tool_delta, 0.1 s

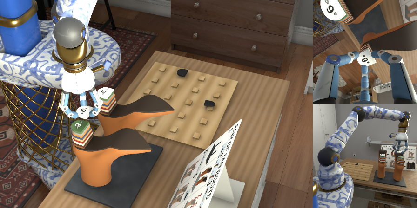R -217 812 897, 0 100 0, 11 0 -99, 35, tips 0 -25 146, 23 13 146, -22 12 146. Base. Camera 1100, -1 66 75, 100 2 0

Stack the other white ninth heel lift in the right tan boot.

R484512510499500500485t500513494i482490491m517491492
